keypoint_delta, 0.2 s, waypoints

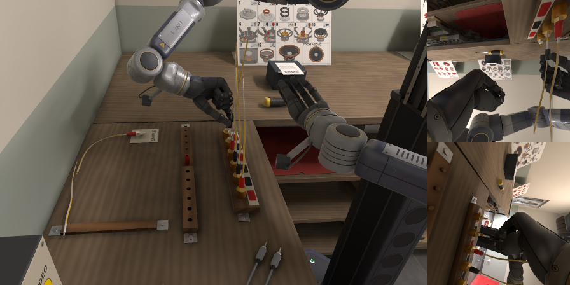R 49 392 691, 68 60 -42, 53 0 85, 0, tips 15 37 124, 16 58 125, 7 45 63, -10 43 56, -22 41 51. L 168 297 681, -46 -46 76, -39 -66 -64, 0, tips 15 -41 123, 22 -51 126, 4 -50 125, -12 -51 122, -27 -53 109. Base. Camera 493, 2 56 83, 100 -3 0

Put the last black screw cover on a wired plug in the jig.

R491511478522503539513503544t501509497i501492498m500500500r500499500l501500501 L500500500500500500500499500t500498499i499503499m500501500r500500500l500500500 B500500500
